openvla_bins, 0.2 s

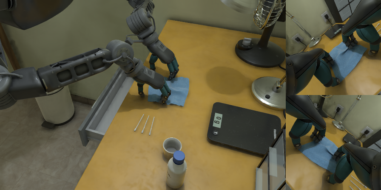R 36 2 910, 1 69 72, 99 8 -8, 55, tips 15 11 123, 21 82 124, 4 81 124, -13 78 122. L 74 -80 990, 0 72 70, -89 -32 33, 50, tips 15 -16 124, 20 -82 123, 4 -81 124, -12 -78 122. Base. Camera 1561, 0 -70 -71

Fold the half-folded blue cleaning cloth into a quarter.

128 128 128 128 128 128 142 128 132 129 128 125 130 128 128 128 128 128 128 128 128 128 128 128 128 140 128 129 128 129 132 130 128 129 128 128 128 128 128 128 128
